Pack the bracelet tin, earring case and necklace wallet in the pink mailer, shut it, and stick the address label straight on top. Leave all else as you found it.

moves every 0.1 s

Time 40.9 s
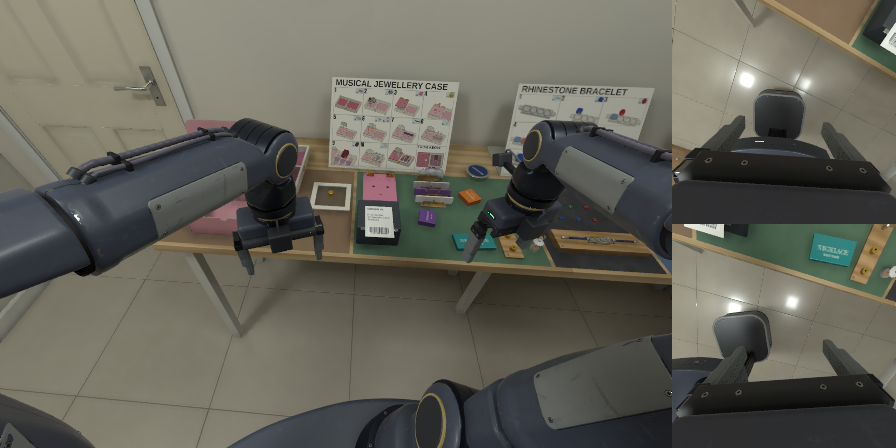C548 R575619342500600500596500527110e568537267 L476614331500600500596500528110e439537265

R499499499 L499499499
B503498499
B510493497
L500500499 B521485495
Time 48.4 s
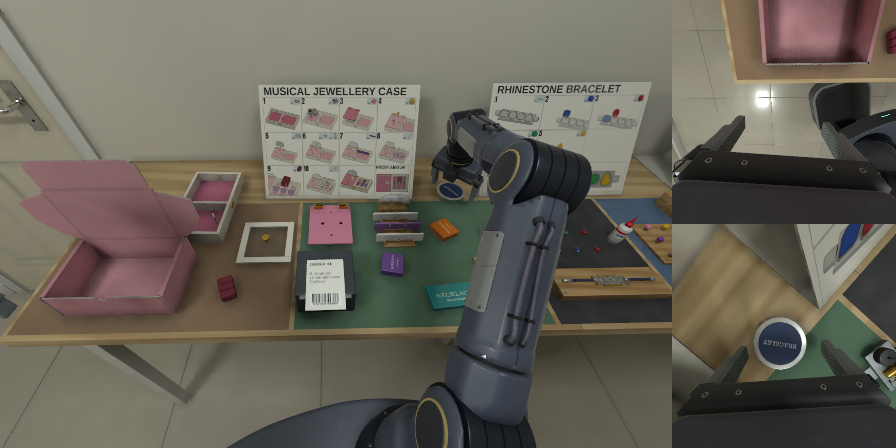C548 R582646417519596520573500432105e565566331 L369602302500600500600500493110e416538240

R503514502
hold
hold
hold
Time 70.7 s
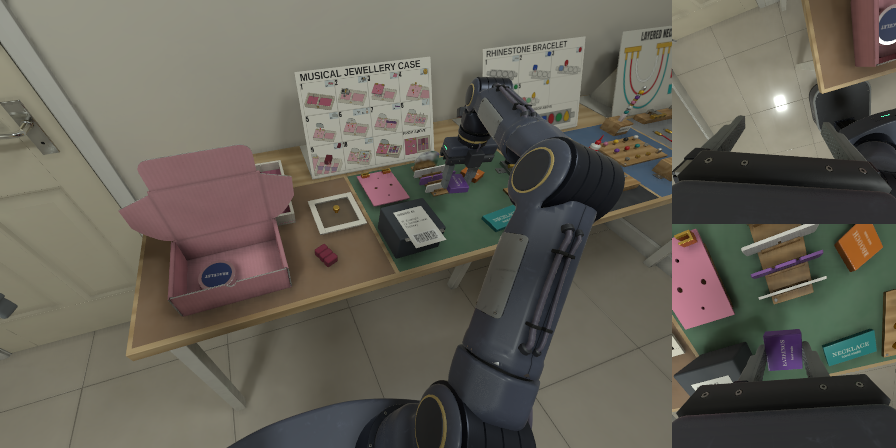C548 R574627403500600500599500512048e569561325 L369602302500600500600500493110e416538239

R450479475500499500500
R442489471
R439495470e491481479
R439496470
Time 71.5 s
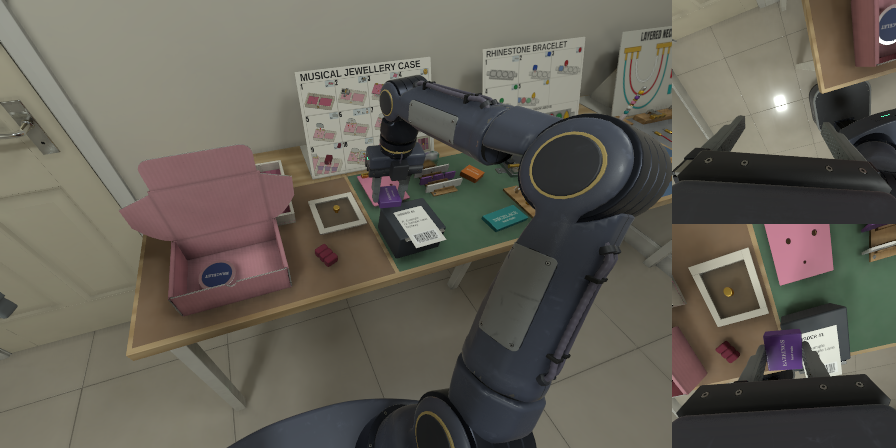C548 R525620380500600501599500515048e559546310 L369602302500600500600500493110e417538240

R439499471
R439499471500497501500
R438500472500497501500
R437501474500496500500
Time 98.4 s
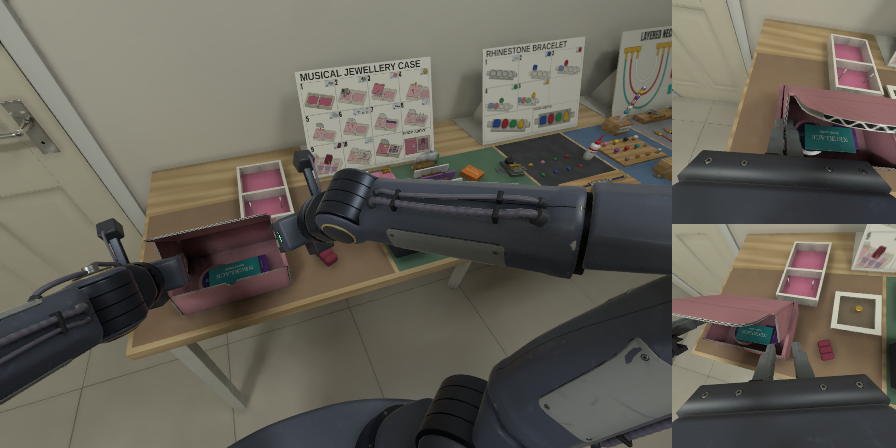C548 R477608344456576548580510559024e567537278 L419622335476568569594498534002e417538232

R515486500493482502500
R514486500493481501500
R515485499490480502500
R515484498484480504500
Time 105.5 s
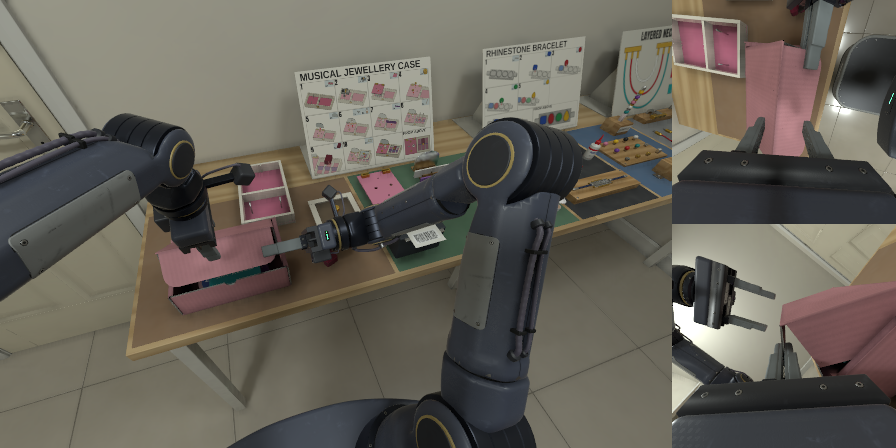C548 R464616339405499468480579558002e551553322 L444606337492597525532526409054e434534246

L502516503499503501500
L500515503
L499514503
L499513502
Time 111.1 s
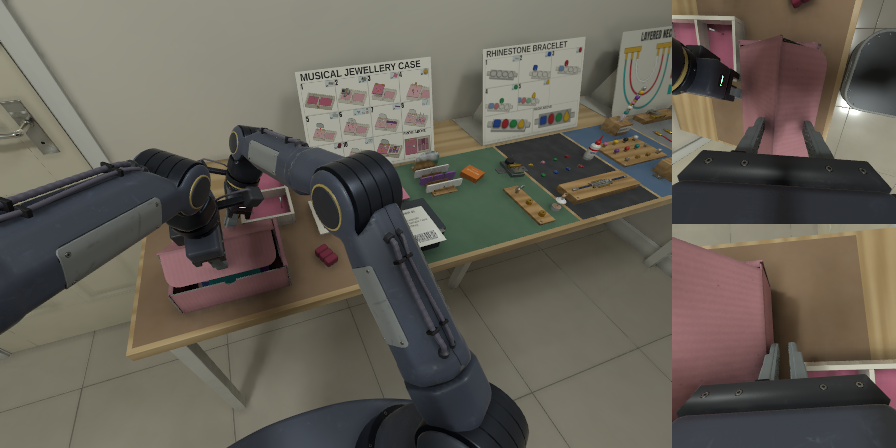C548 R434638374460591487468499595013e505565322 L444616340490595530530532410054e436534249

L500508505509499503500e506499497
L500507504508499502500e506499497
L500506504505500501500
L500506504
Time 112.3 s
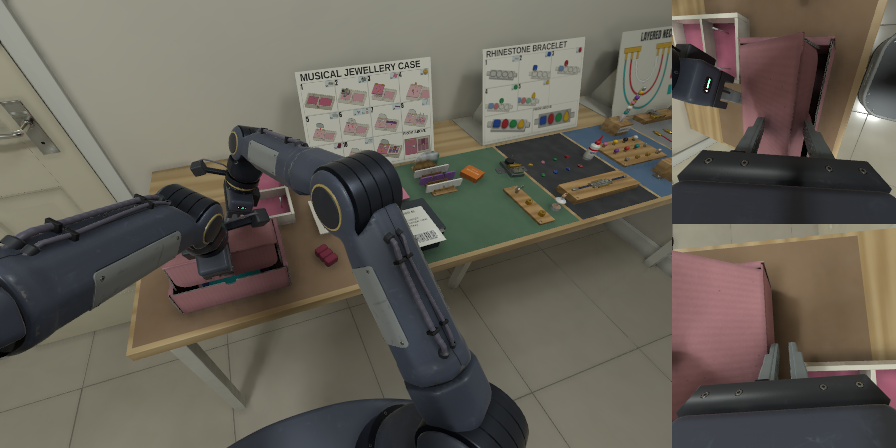C548 R434638373460591487468499595013e505565322 L443625342487591539529541414055e440534252

L501508497495500498500
L501507497493500498500
L501506497491499498500
L501505498491499497500
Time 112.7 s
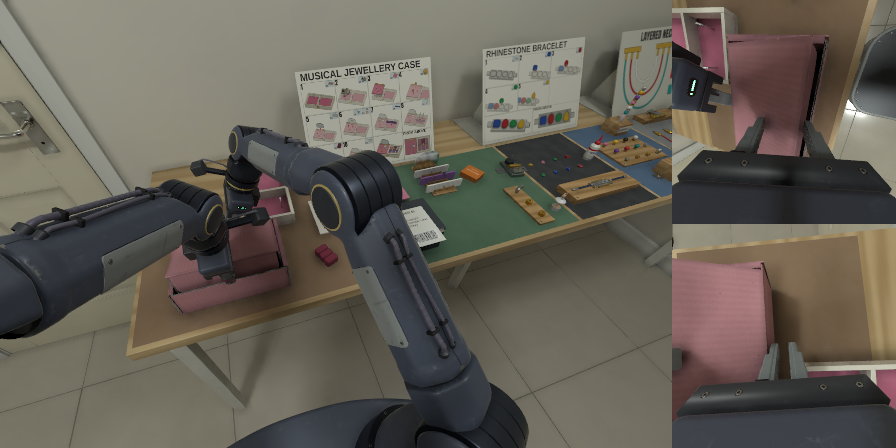C548 R434638373460591487468500595013e505565322 L444627342489594532529534411055e440534255

L501505498492500497500
L501504498493500497500
L501503499495500498500
hold
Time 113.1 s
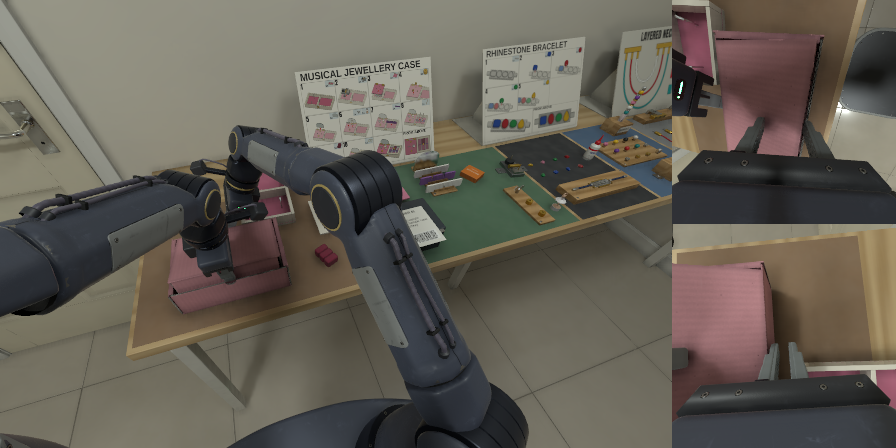C548 R434638373460591487468500595013e505565322 L444628341493597522531523408055e440535259

L500501500
hold
R501498500 L500501500499500499510
R508488507500501500500 L501502497495500498500
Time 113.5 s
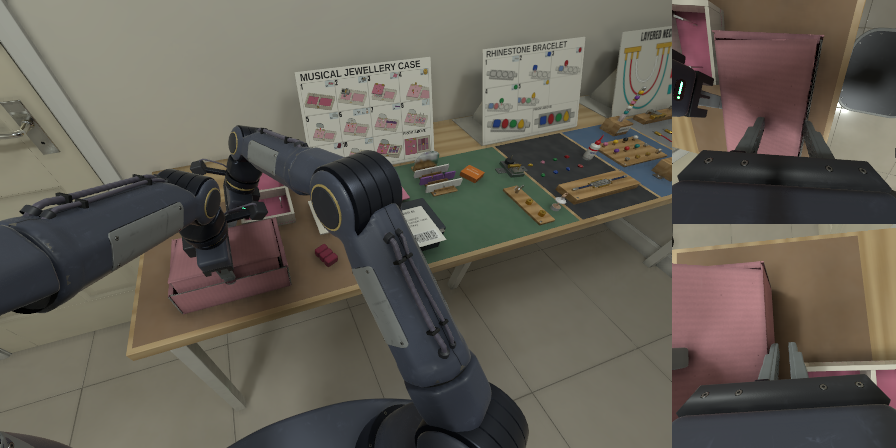C548 R434638373460591487468500595013e505565322 L444628341493597522531523408055e440535259

R518477514 L502503494491500498500
R528468518500501500500 L503504492489500497500
R533464517 L503503491488501496500
R534464516 L503503491488501496500
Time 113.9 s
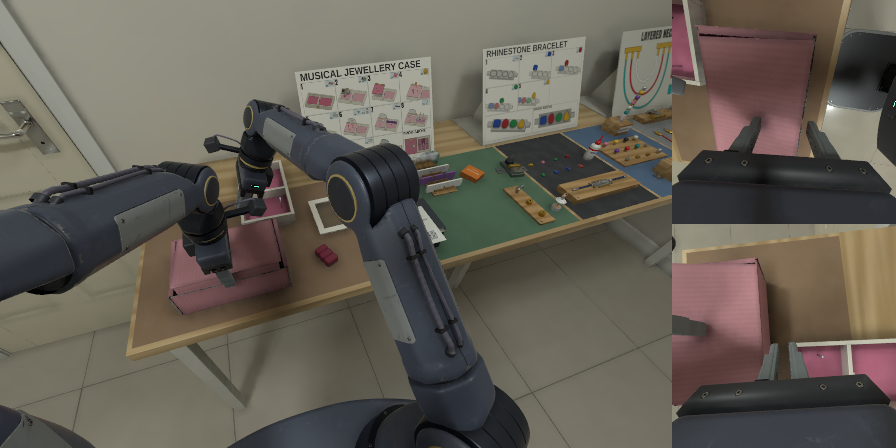C548 R443626380460591487469500595014e511562323 L445629338497600508531508405065e440536263

R529470513 L502504493488500496500
R518482507 L502507495489500497500
R507493502 L501509497491500497500
L501507498
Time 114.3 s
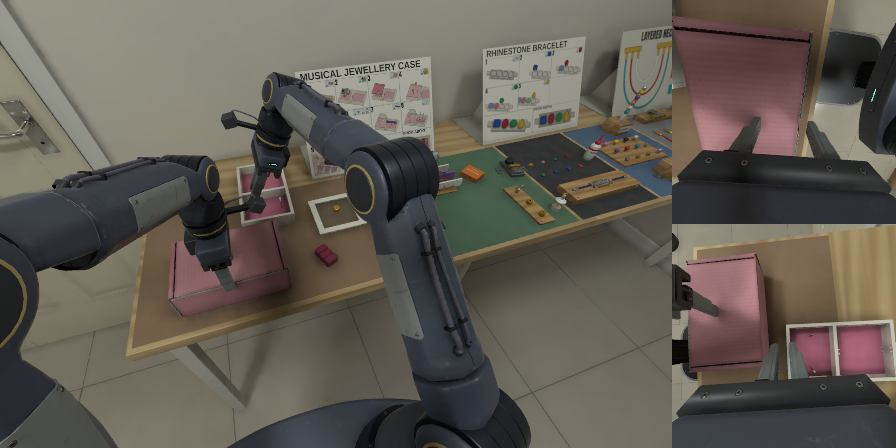C548 R451618384460591487469500595014e516561324 L445632337502600494531493405065e441538270

L501503498498500499500
hold
hold
R514499496494507503538 L497484495499498500500
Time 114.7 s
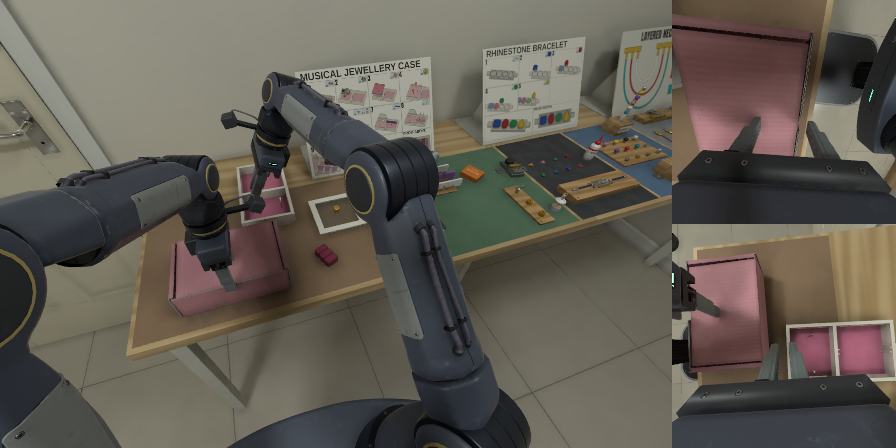C548 R452618384459590487470501595014e516561324 L445632336503600492531492405065e441539271

R529499494489514506500e524487496 L491467489499494501500e495494481
R540497493486518508500 L478462476500486501500e487490466
R542497491484520508500 L464470463501478501500
R543498492483520508500 L456478456501474501500
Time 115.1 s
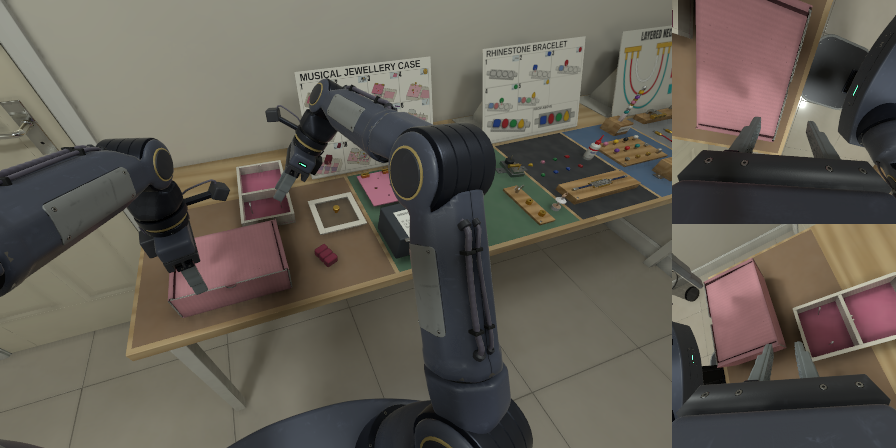C548 R468618381445581481495520598038e528554322 L434618325503600494552493415065e435535257

R542499493483520508500 L455481456501473502500
R542498494484520508500 L455482456501472502500
R543497493484520508500 L454483455501472502500
R543498493483520508500 L454483454501472502500
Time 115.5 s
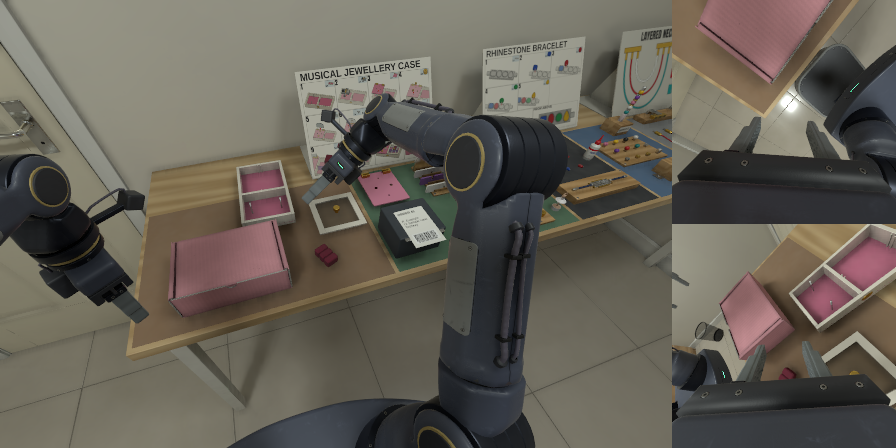C548 R486617379430569481520543588052e543550319 L415611307503600497582496442065e420537234

R544498494483520508500 L453482454501472502500
R542498494484519508500 L454483455500473502500
R544498495484520509500e521496490 L454483455500473502500e479524456
R544498495483520509500 L459484460501475502500e487521463
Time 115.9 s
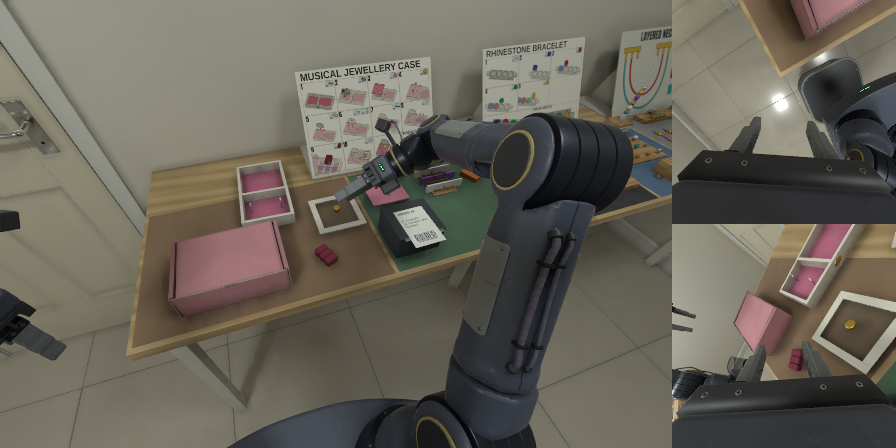C548 R504616377418556489536566566052e554548315 L396604288502600500598498478065e407547213

R543498495483520508500 L467486467501479502500e495515472
R544498496484520508500 L481492480500488502500e500507486
R544498496484520508500 L493496492e500502496
R545499496484520508500
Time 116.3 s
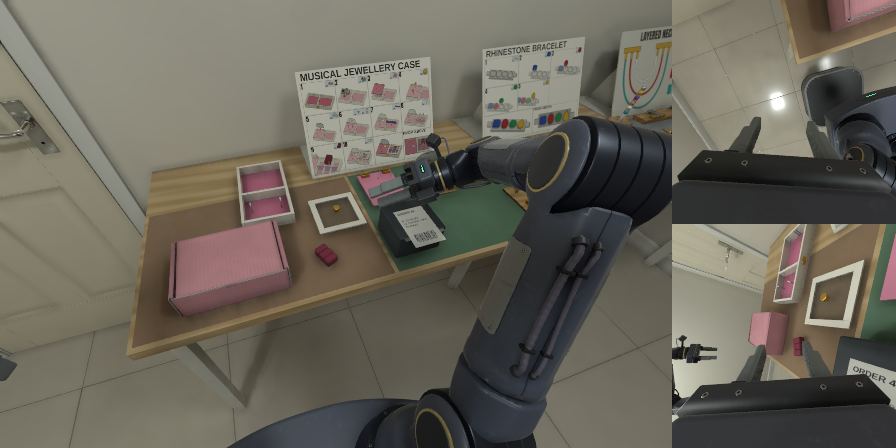C548 R522616376411545502542583536052e561547311 L389601281500600500600500493065e406551205

R545499496483520508500
R546499496483520509500
R544499496484520508500
R545499496484520508500
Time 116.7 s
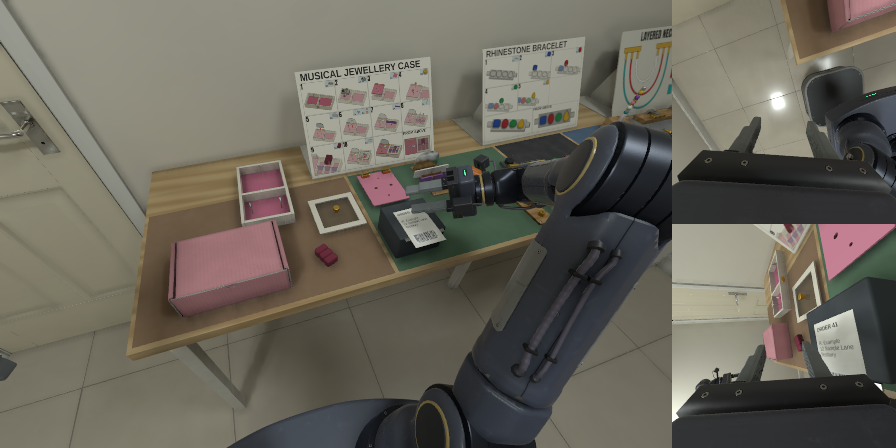C548 R541615375409536519538593502052e567547307 L389601281500600500600500492065e406551205

R545498496484520508500
R546499496484520509500
R545500496484520508500
R543500497485519508500
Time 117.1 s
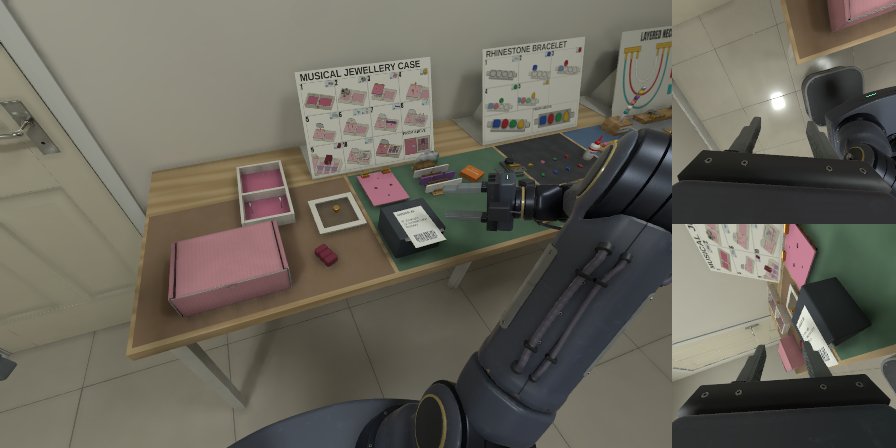C548 R560615373413533537522593471052e572547305 L389601282500600500600500492065e406551205

R537500497487516507500 L500500499
R522500498492509504500
hold
hold
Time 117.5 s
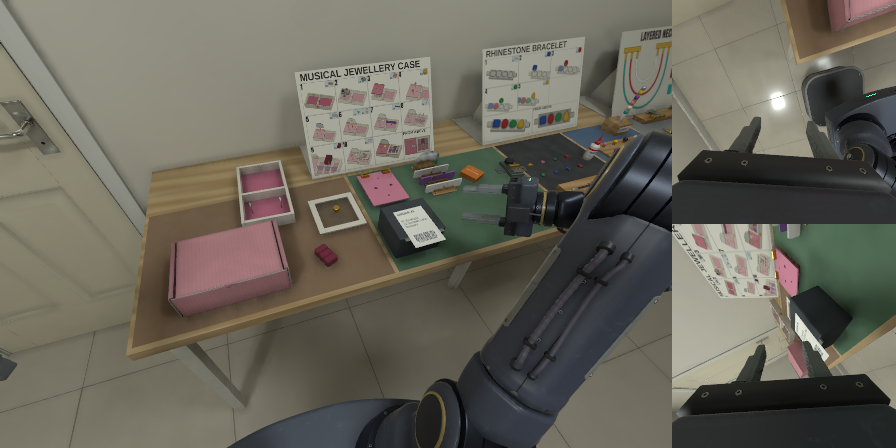C548 R568615373416532544514591460052e573548304 L389601282500600500600500492065e406551205

R500500499
B499501500
B492506500
B479514499
B467522499
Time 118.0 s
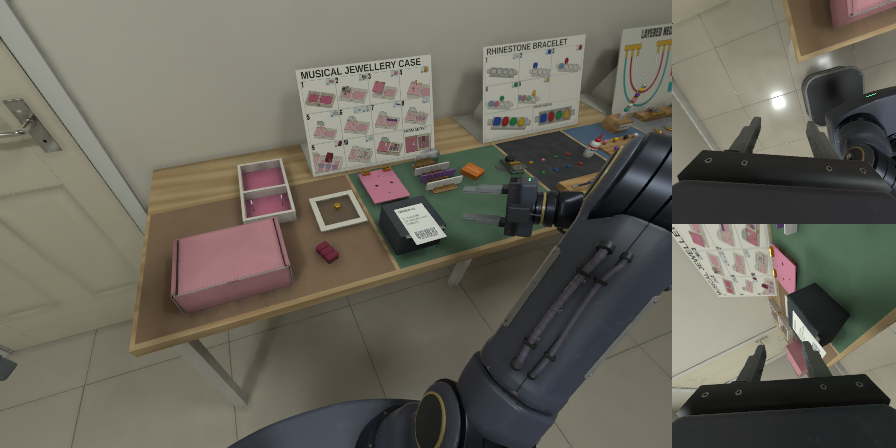C548 R568616372416532544514590460052e573548303 L389601281500600500600500492065e405551204

B462525499
B464525499
B474518499
hold
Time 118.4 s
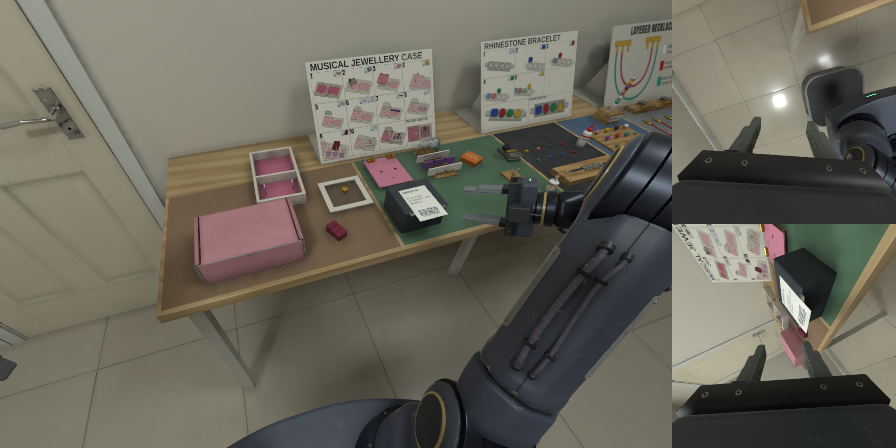C548 R568615373416532544514591460052e574548306 L389601282500600500600500492065e406551206

hold
hold
hold
hold
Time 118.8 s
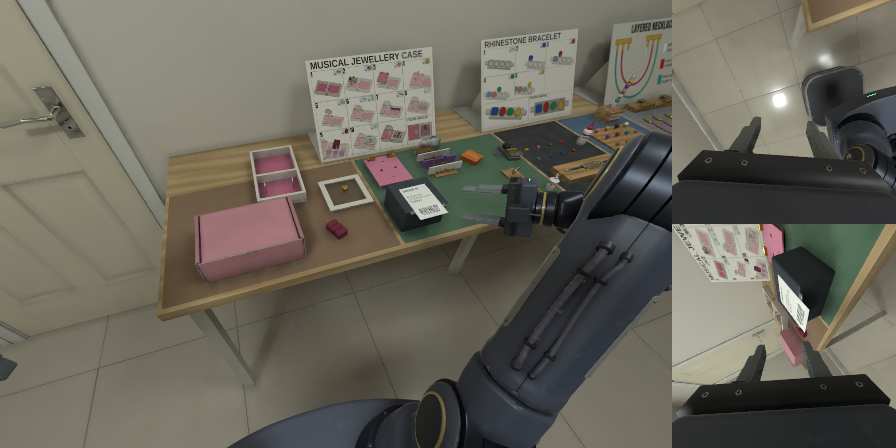C548 R568616373416532544514591460052e573548304 L389601282500600500600500492065e405551205

hold
hold
R497511506
R493523513
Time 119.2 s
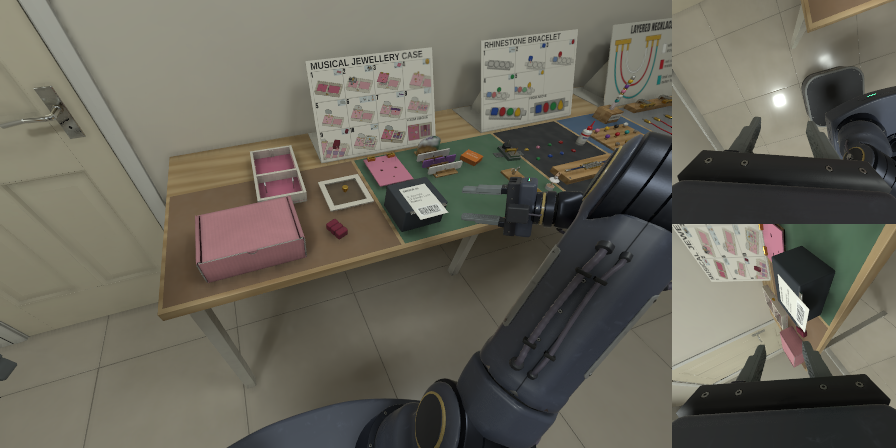C548 R568617374416532544514591460052e574549306 L389601282500600500600500492065e406551206

R490528517
R488524516
R486517513
R484511510
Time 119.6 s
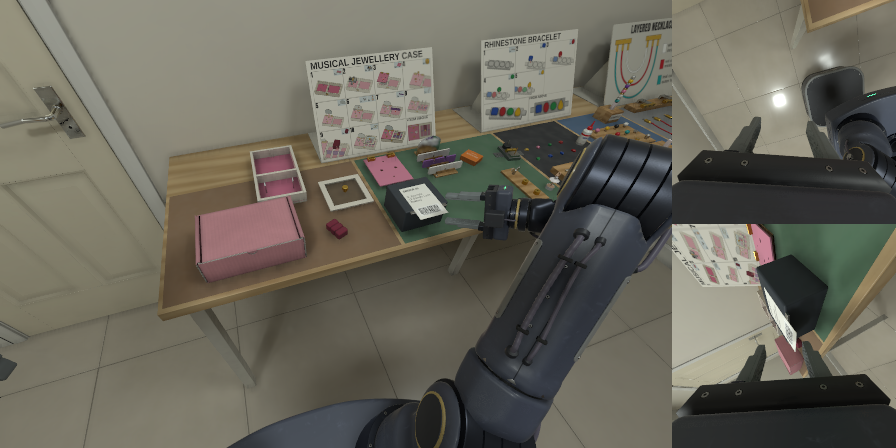C548 R563627381416532544514591460052e574554314 L389601282500600500600500492065e405551205

R483507508
R485505507
R491503504
hold
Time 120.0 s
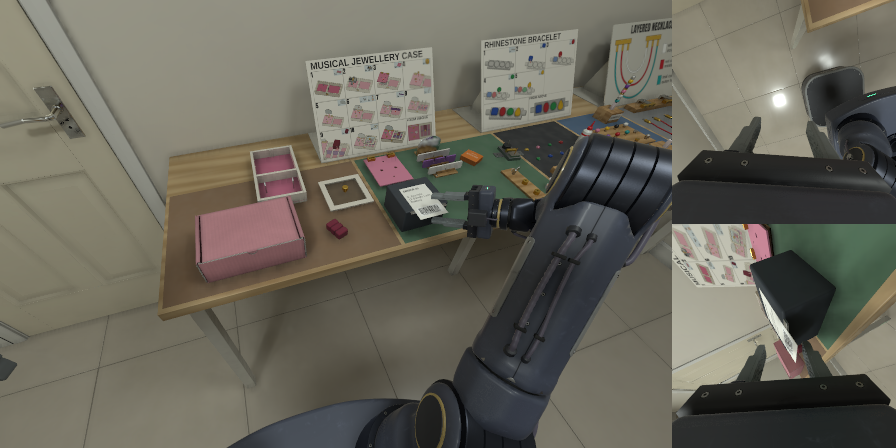C548 R557630384416532544514591460052e572555316 L389601282500600500600500492065e406551205

hold
R500499499500500500460
R500499499500500500460
R500499499500500500460
hold
R500499499500500500460
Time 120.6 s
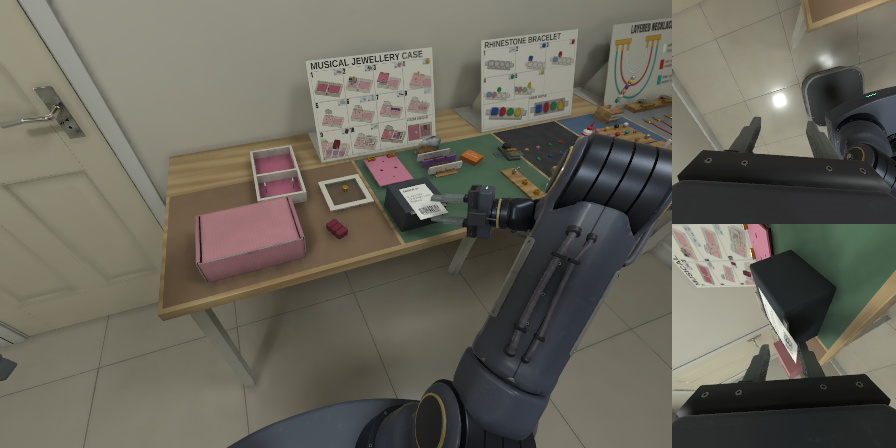C548 R557630384416532544514591460034e572555316 L389601282500600500600500492065e406551205

R500499499500500500466
hold
R499500502
hold
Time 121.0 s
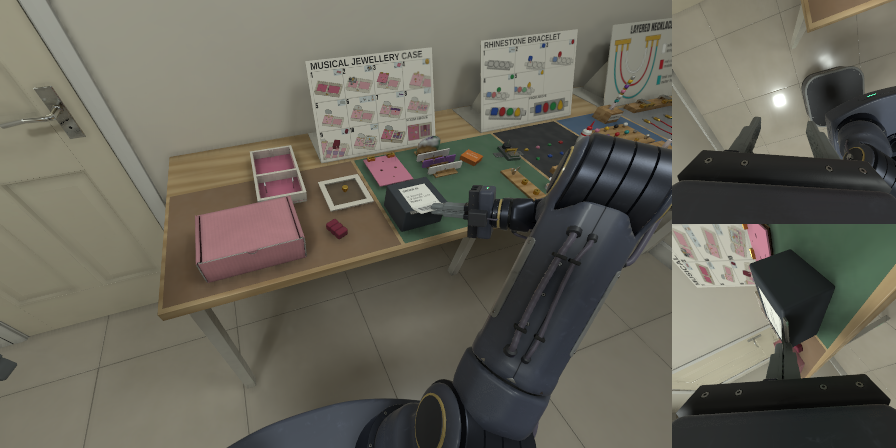C548 R557630384416533544514590460000e572554316 L389601282500600500600500492065e406551206

hold
R498488502
R498475501
R499468499
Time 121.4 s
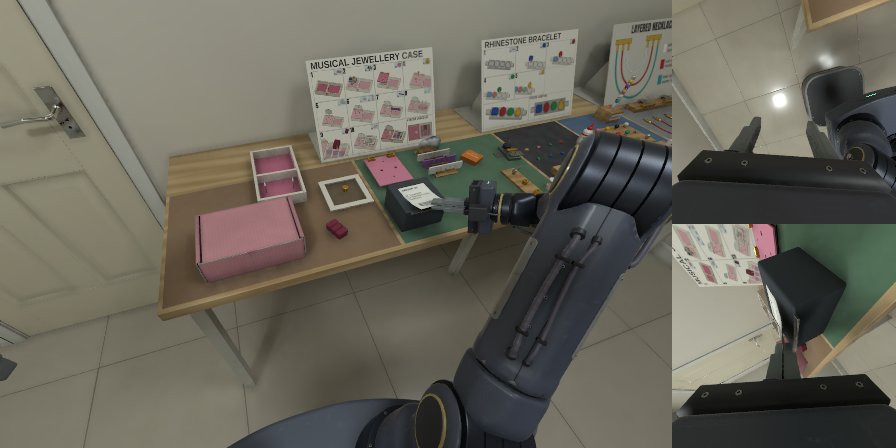C548 R556625384416532544514590460000e572552313 L389601281500600500600500492065e406551205

R499468499
R495466500
R489469498501500500500
R469478494
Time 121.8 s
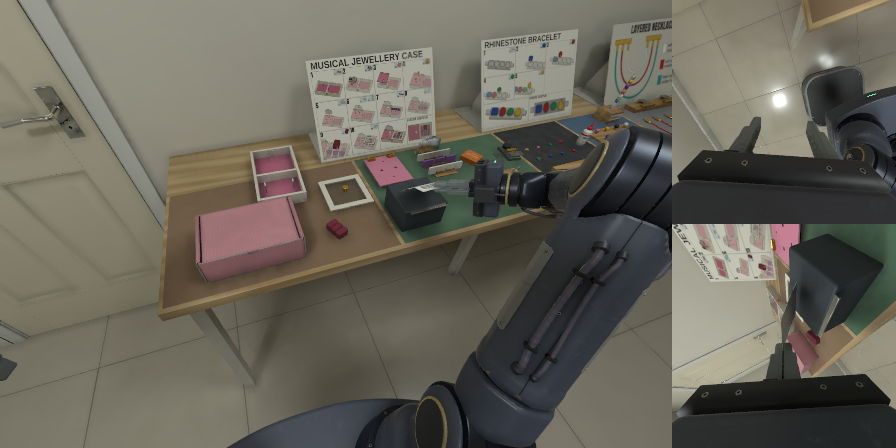C548 R554612384416532544514591460000e570547305 L389601282500600500600500492065e406551205

R449489490
R437496488
R434499488
R435500488500501500500
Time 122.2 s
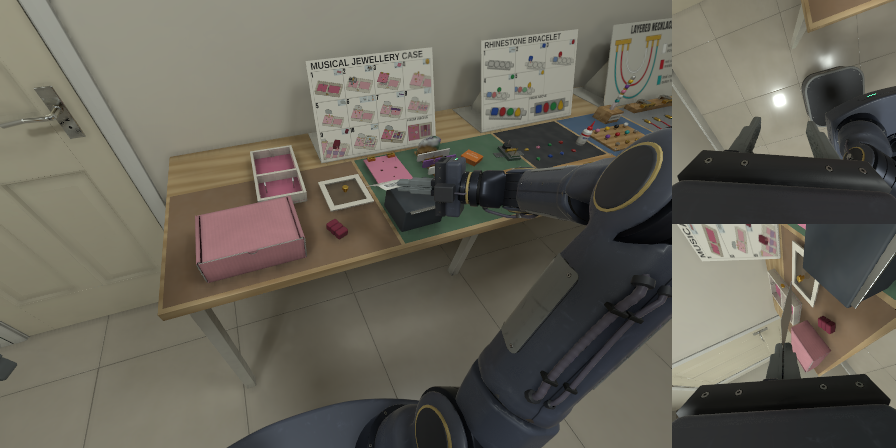C548 R533609381416532544514591460000e567541295 L389601282500600500600500492065e406551205

R437500488
R436500487
R437500488
R435500488
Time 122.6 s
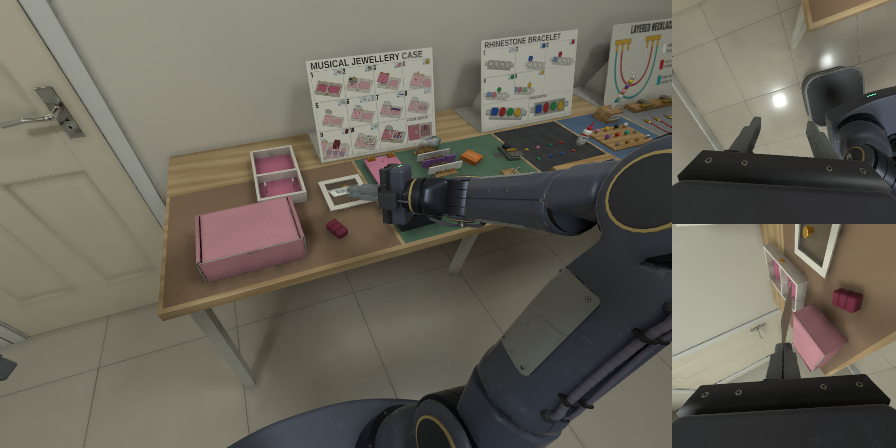C548 R502610375416532545514591460000e565539292 L389601282500600500600500492065e406551206

R436500488e484498507
R435501487
R436500488
R437500489
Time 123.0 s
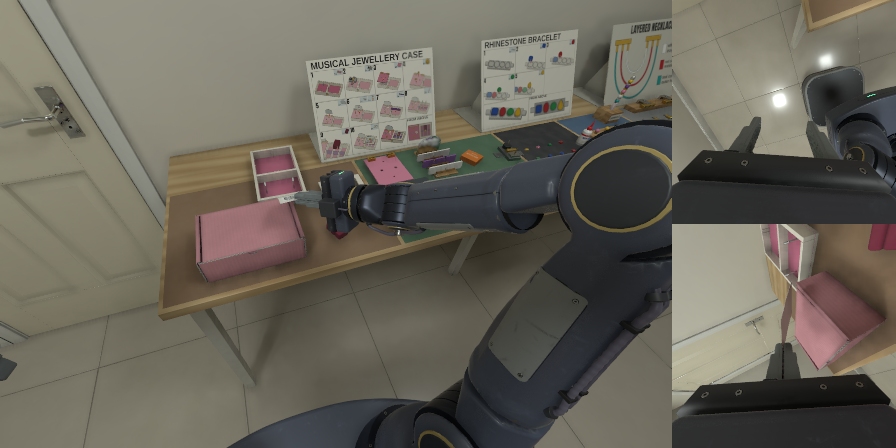C548 R475610370417532545514591460000e557539296 L389601282500600500600500492065e406551205

R437500489
R442500489
R455499491
R475499495
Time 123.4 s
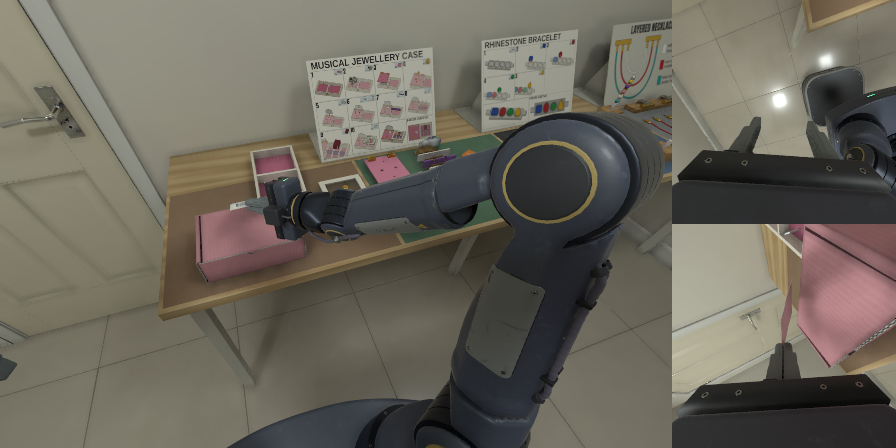C548 R452610366417533545514591460000e545539300 L389601282500600500600500492065e406551205

hold
hold
hold
hold
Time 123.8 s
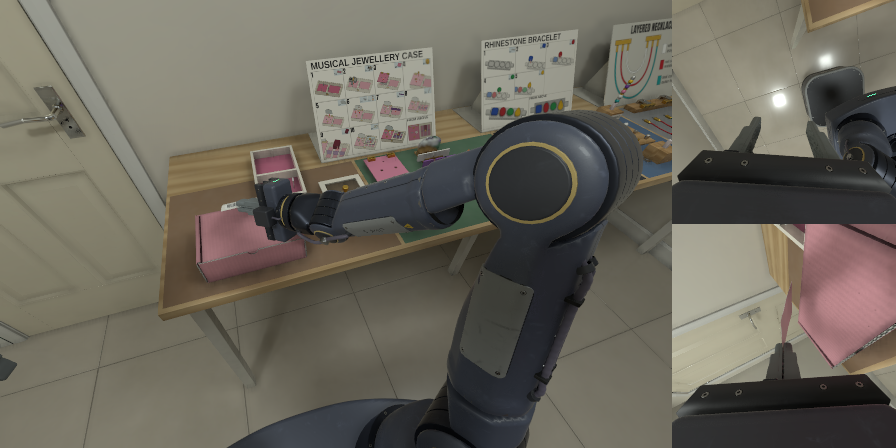C548 R449610365417532545514591460000e543539301 L389601282500600500600500492065e406551205

hold
R501510500 L510502515500505500460
R501521500 L520505532500511500460
R502526498 L528507545500516500460
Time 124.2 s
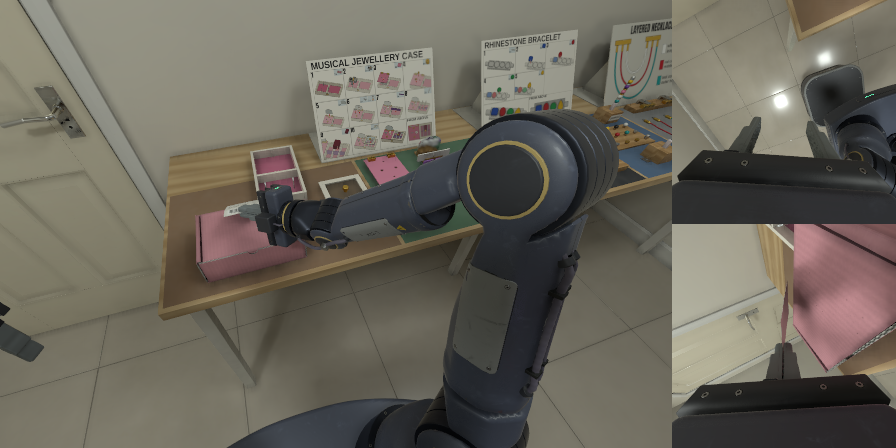C548 R449616365417532545514591460000e540540303 L394603290500600500598500482065e407548211

R503523495 L532507550500518500500
R504520493 L534508553501519500500
R504518491 L534508554501519500460
R503517490 L533508554501519500465
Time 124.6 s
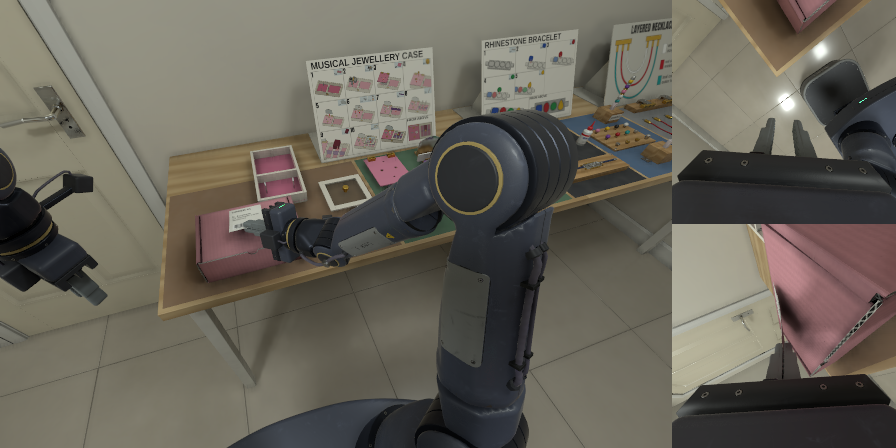C548 R451625362416532545514591460000e535542306 L407606313500600499590500456025e419537233

R503516491 L533509555501519500500
R502510495 L533509554501519500500
L533509555501520500500
L533508554501520500500
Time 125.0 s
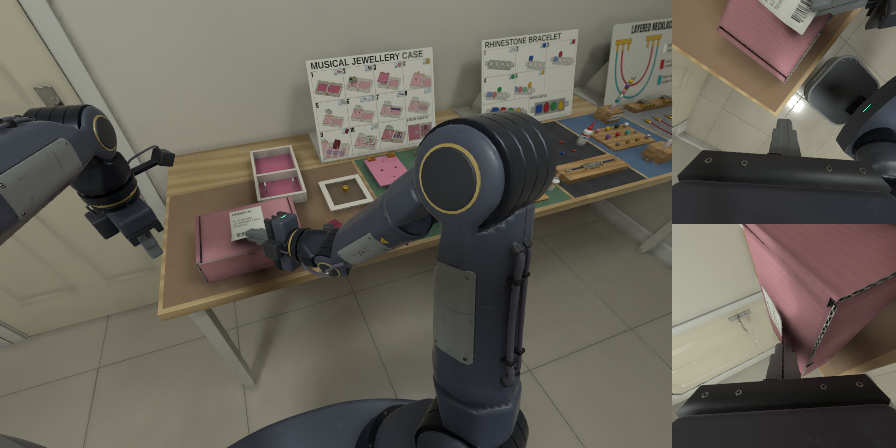C548 R451628361417532545514591460000e532543307 L420610336500600499574500433000e433535257

L533509554501519500500
L534509554501519499500
L533509554500519499500e520522552
L533508554501519500500e520527551
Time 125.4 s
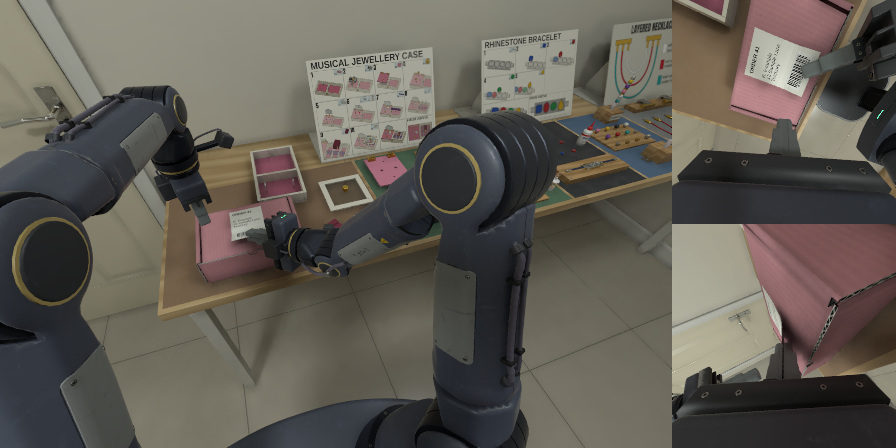C548 R451629361417532545514591460000e532543307 L434615359500600499553499415000e442543280

L532508552501519500500
L528508546501516499500
L522506538501513499500
L513503521501508500500
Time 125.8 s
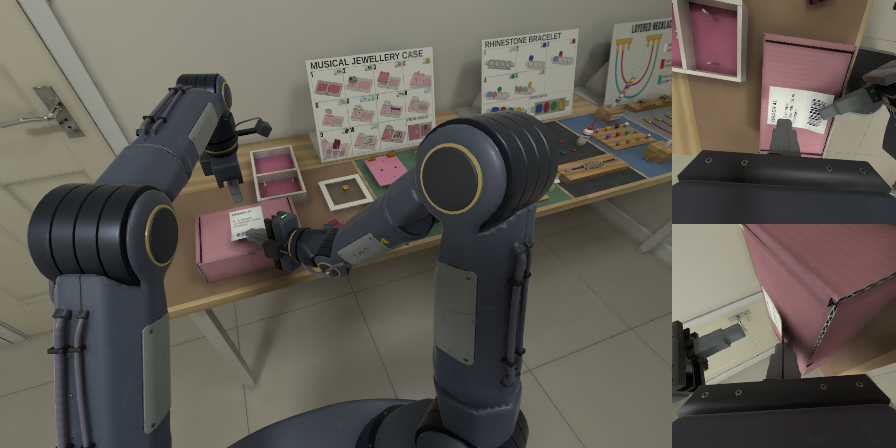C548 R451628360417532545514591460000e532543307 L445617377500600500533500406000e447556297

L504500506
hold
hold
hold
hold
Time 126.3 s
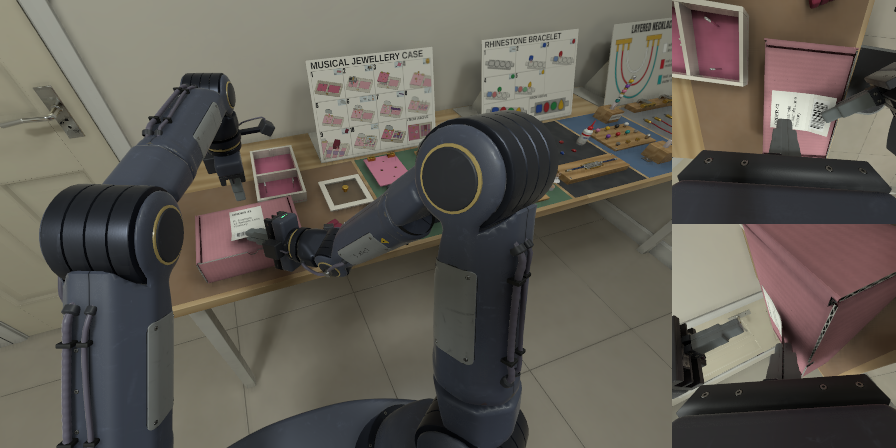C548 R451628361417532545514591460000e532543307 L445617378500600500532500405000e447557299

R500500498
hold
hold
hold
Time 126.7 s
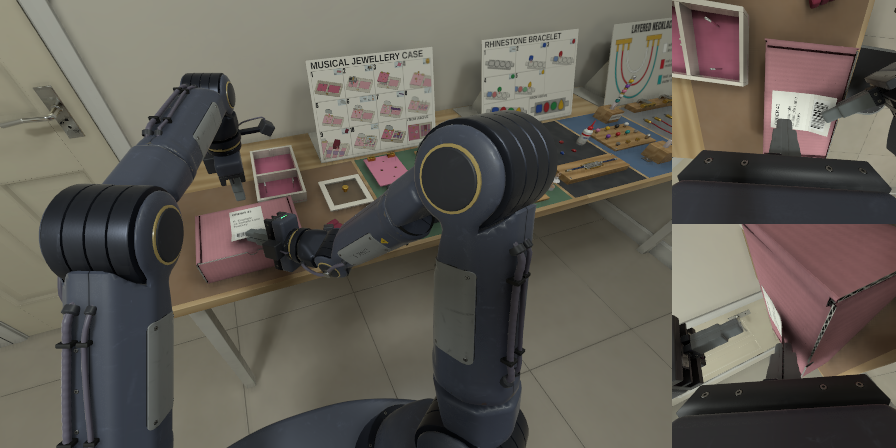C548 R451629360417532545514591460000e532543307 L445617378500600500533500405000e447557299

L499514500
L499529502
R499499499 L499533502
L499527501500501500500
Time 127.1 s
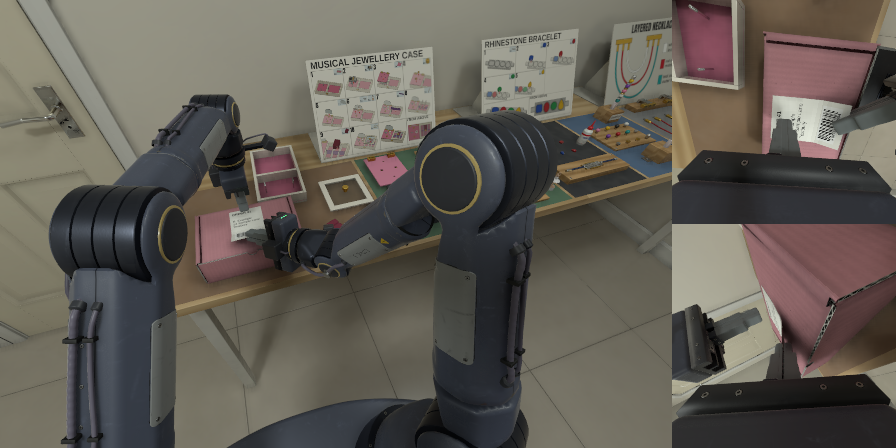C548 R451628360417532545514591460000e532543307 L444628379500600500532500405000e447559301

L499520500
L500516500500500500500
L500508499
hold
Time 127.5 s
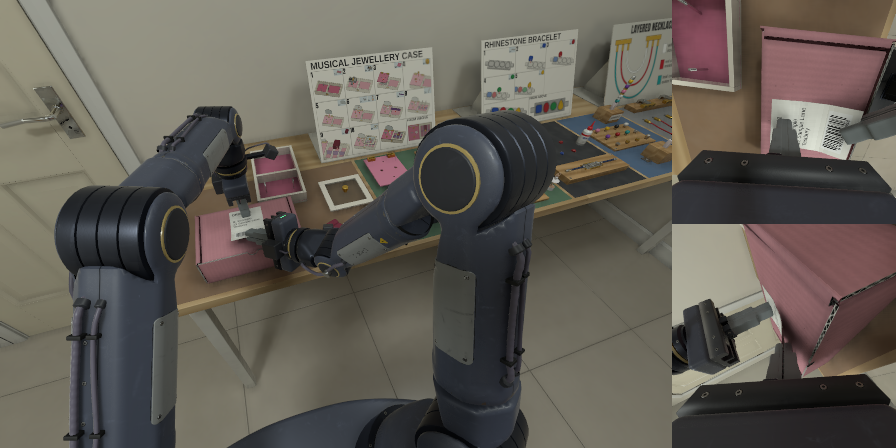C548 R451628361417532545513591460000e532543307 L444632379500600500532500405000e447560302

hold
hold
R500499499499500500514
R500498499
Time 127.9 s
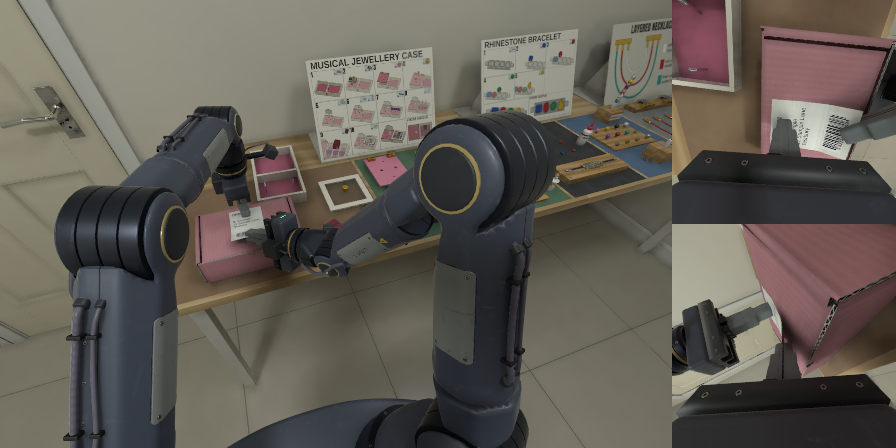C548 R451628361417532545514590460000e532543307 L444632379500600500532500405000e447560302

R500496499500500500500
hold
hold
hold
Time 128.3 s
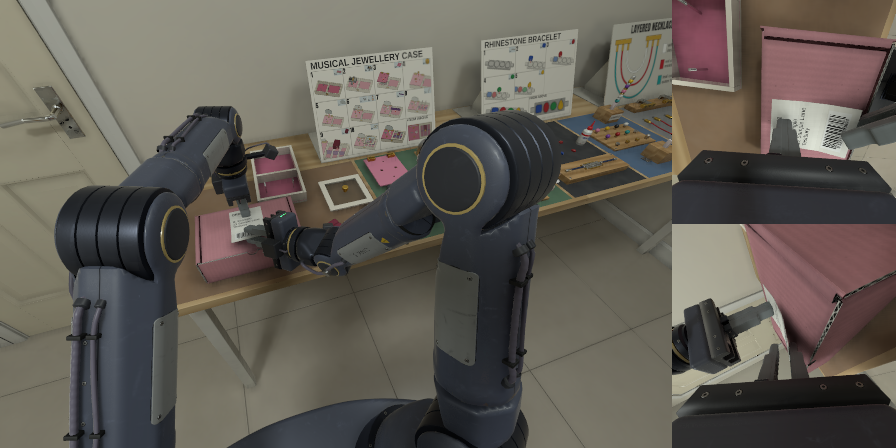C548 R451628361417532545514591460014e532543307 L444632379500600500532500405000e447560302

hold
hold
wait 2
R511494493
R522489488
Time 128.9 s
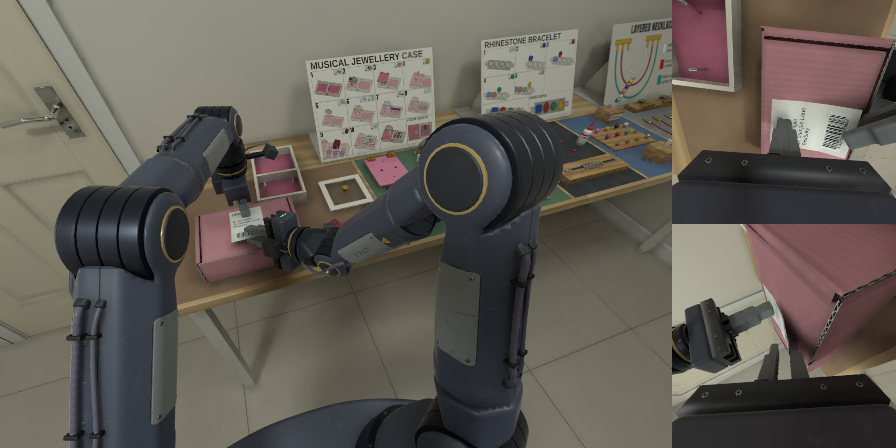C548 R452627360417532545514591460014e534542306 L444632379500600500532500405000e447560302

R532483487
R535479491 L500504498
R539472496 L501495495
R541467501 L503486490
